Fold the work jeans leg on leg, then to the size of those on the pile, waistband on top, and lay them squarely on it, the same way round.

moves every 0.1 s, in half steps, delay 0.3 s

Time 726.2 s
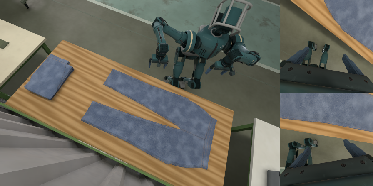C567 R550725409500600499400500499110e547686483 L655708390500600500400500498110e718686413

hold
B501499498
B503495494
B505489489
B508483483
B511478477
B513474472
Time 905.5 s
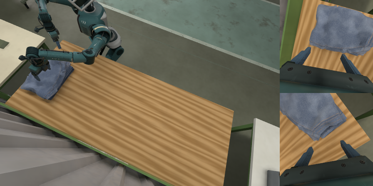C567 R346726448495598481435512575086e320681528 L345720375476597493529514595099e425694400

R478514464503478510489 L500500500
R478516464504478509500
R480520464504478507490
R482524463502480506500
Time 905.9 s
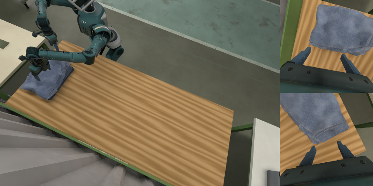C567 R342728442493598483423505563067e323684523 L346720375476597493529514595099e425695400

R480528464499480504493
R483534465499482502500
R485540467498484501495
R488538470498486501500
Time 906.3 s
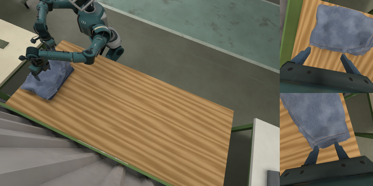C567 R338733434490598484414500550048e326689516 L345720375476597493529514595099e425695400

R490532476498488501500
R495522487498492501500
R499512496498498501503
R501510502e495496505
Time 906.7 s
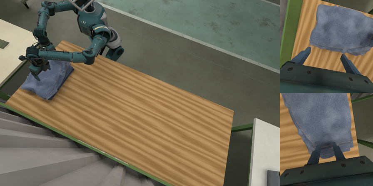C567 R334742426492598482408500539040e328697511 L345720375476597493529514595099e425695400

R501512504500500500504
R501512504
R501514504
R502514506
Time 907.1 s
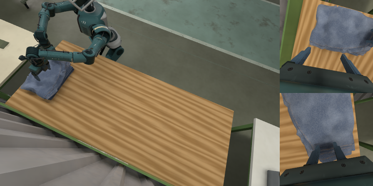C567 R334744426492598481407500538045e328697511 L345720375476597493529514595099e425695400

R503516505500500500504
R503516505
R502516506500500500505
R502516506
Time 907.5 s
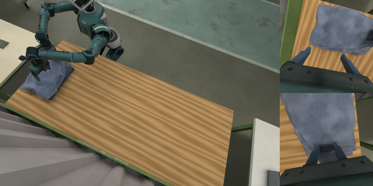C567 R335747427492598481407500538049e326698512 L345720375476597493529514595099e425695400

R502518508500500500505
R502518508
R504516507500500500505
R503514505
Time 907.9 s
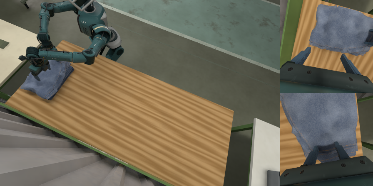C567 R335751428492598481407500538058e325699512 L345720375476597493529514595099e425695400

R503514505500500500504
R502514506
R502512506
R502512506
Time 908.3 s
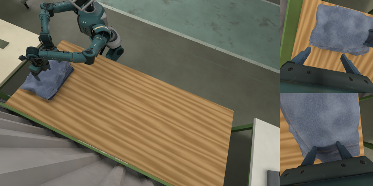C567 R336754430492598481407500538068e323700513 L346720375476597493529514595099e425695400

R503512505
hold
R501506502502500499503
hold
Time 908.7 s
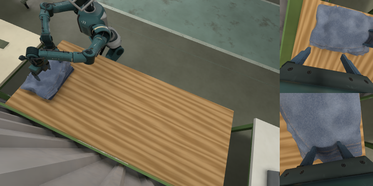C567 R336756431492598480407500538068e322701514 L346720375476597493529514595099e425695400

hold
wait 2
R501498504499500498506
R503490505499500498516
R504482509e500482506
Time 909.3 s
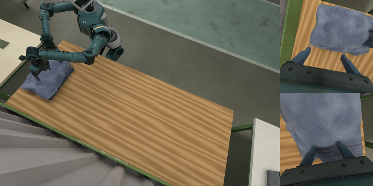C567 R336756431492598481407500538071e322701514 L346720375476597493529514595099e425695400

R505478513500500500508
R506474515
R506474517496500501504
R508470521495500503500
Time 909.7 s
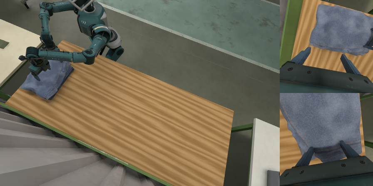C567 R337754432493598480407501538087e321699516 L345720375476597493529514595099e425695400

R510470524493500504505
R513468527492500502500
R516470531492500502505
R517472533491500504500
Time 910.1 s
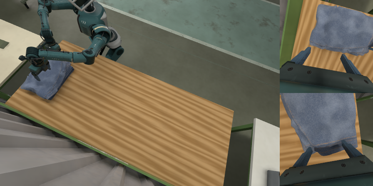C567 R338748436491597478407500538097e319695519 L345720375476597493529514595099e425695400

R515480533491500504503
R515486535492500502500e490478532
R517494535494500502500e491480529
R517498533494500502500
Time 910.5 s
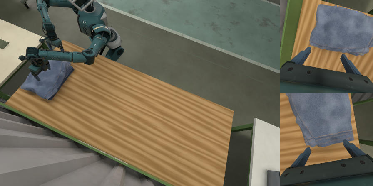C567 R342742443488595472407500538107e316690526 L345720375476597493529514595099e425695400

R515502533496500501500
R514504531496500501500
R514504531496500501500
R513504527496500501500
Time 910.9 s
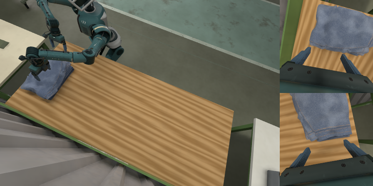C567 R345740450486593466407500538110e314686533 L346720375476597493529514595099e425694400

R513508526
R510508522498500501500
R506508517
R504504509
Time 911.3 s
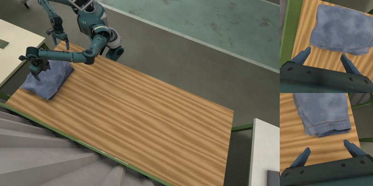C567 R348741457485592463407500538110e312684538 L345720375476597493529514595099e425694400

hold
hold
hold
R490498494504500501491
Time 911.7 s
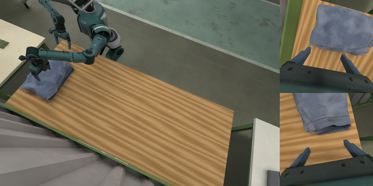C567 R350742460485591462407501538110e311684539 L345720375476597493529514595099e425694400

R479496489509500504478
R471496485511502503500
R469496483513502503473
R464494481516502504500e513498480
R461496477518500506474e518498475
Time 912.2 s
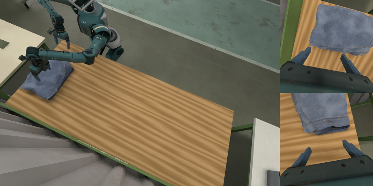C567 R347742459484593465407498538099e311684538 L345720375476597493529514595099e425694400

R460496475518500506500
R460498475518502506475
R462500473518502504500
R464504472516502504483
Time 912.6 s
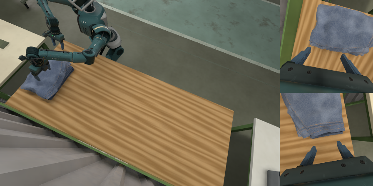C567 R340741455481595476408491538063e314684534 L346720375476597493529514595099e425695400

R466510472
R470518471502500501492
R474528472
R479532475499500502495
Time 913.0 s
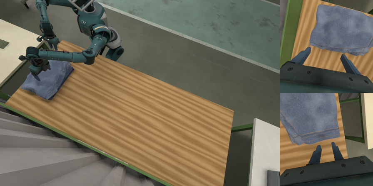C567 R332741449479597489409484538030e318687526 L345720375476597493529514595099e425695400

R482532478
R487528483e505512486
R495524489500500500500
R504520493
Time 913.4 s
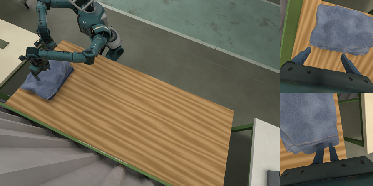C567 R326746443478597491409483537017e319692521 L345720375476597493529514595099e425695400

R507520496
R512518497
R514516496
R515512494
